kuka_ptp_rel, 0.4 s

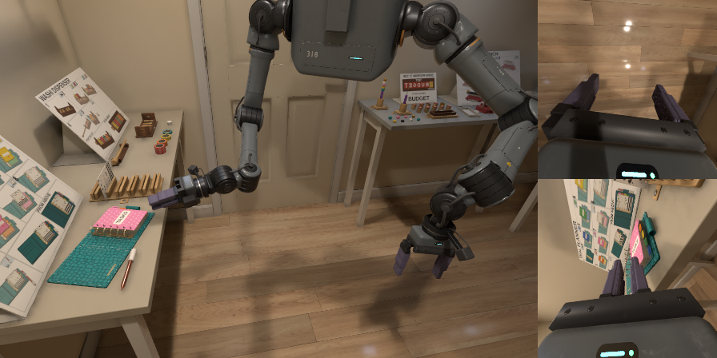R joints 8 10 -31 77 70 -17 -95, 565 -359 836, 71 -69 -15, -33 -14 -93, 16. L joints 17 55 -36 98 -68 -35 -51, 413 357 747, 15 -5 -99, 42 -90 11, 94. Torso joints 426. Base. Camera 1033 215 1361, -76 -35 -55, -42 91 1

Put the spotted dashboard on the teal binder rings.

R: PTP_REL {A1 -6.72, A2 12.30, A3 -3.63, A4 10.99, A5 -6.35, A6 0.55, A7 -4.22}
L: PTP_REL {A1 0.07, A2 0.04, A3 0.03, A4 -0.10, A5 -0.03, A6 0.06, A7 -0.08}
